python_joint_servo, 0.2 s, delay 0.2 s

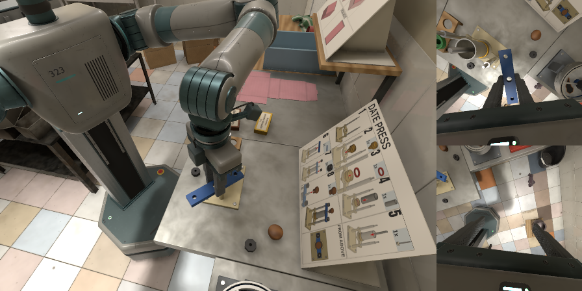R joints -13 132 30 105 -47 90 -149, 468 -393 1242, 0 0 -100, 0 -100 0, 128. L joints 103 15 -95 93 -78 88 -33, 592 -3 1024, 0 0 -100, 94 -35 0, 30. Torso joints 679. Base. Camera 774 -206 1473, -42 51 -75, 80 61 -3
right.servo_j([-0.219, 2.308, 0.527, 1.835, -0.824, 1.567, -2.595])
right.gripper.move(0.128)
left.servo_j([1.802, 0.266, -1.653, 1.626, -1.353, 1.536, -0.577])
left.gripper.move(0.030)
torso.move(0.679)
base.move(0.000, 0.000, 0.000)

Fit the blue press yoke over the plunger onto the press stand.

left.servo_j([1.910, 0.377, -1.626, 1.690, -1.253, 1.606, -0.281])
left.gripper.move(0.020)
